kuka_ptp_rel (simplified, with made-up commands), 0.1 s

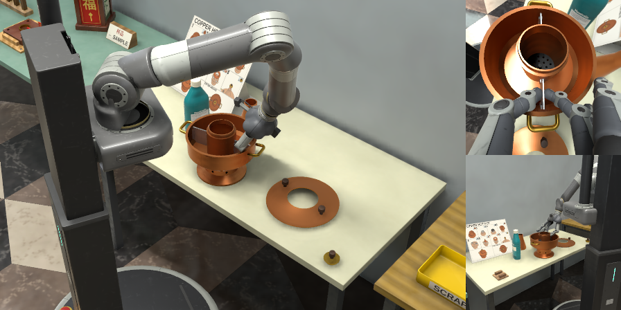R joints 33 63 38 115 -30 32 -31, 456 132 146, -21 44 -87, 82 56 8, 0, tips 0 -13 175, 30 103 174, 0 10 178, -30 96 176. Torso joints 851. Base. Camera -274 -1460 1546, 31 71 -64, 92 -40 0

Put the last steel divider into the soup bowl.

GRIP(5.0)
SET_thumb({thumb_x 0.0, thumb_y -1.6, thumb_z 0.1})
SET_middle({middle_x 0.0, middle_y 1.5, middle_z 0.2})
